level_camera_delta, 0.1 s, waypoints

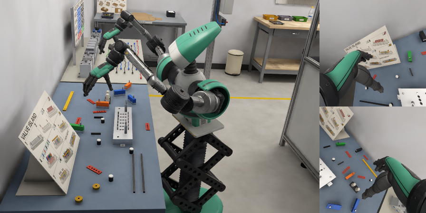R -250 556 1834, 0 100 0, -91 0 -42, 91, tips 15 -12 123, 19 105 124, 4 83 122, -13 89 122, -28 97 106. L -238 595 1361, 0 100 0, 91 0 42, 96, tips 15 12 123, 21 -106 124, 4 -106 125, -13 -107 122, -28 -104 102. Base. Camera 897, 3 44 90, 100 -7 0

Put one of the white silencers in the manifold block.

R500500500500500500480i497500500m502460457r503450448l506442456 L500500500
